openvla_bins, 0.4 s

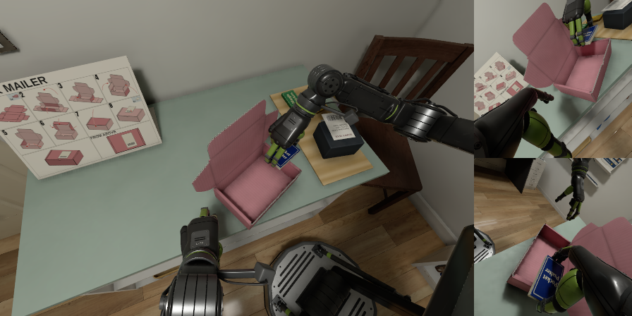R 139 -17 637, 0 48 88, -75 58 -31, 84, tips 15 -2 124, 24 96 125, 6 97 125, -10 43 56, -22 42 51. L -56 195 505, 0 49 87, 16 86 -48, 96, tips 15 13 123, 24 -104 125, 6 -106 126, -10 -40 66, -22 -39 60. Base. Camera 1471, 0 -49 -87

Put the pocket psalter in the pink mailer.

82 174 124 128 121 116 184 128 128 128 128 128 128 128 128 128 128 128 128 128 128 128 127 129 128 128 128 128 255 128 128 128 128 128 128 128 128 128 128 128 128 128 128 128 128 128 128
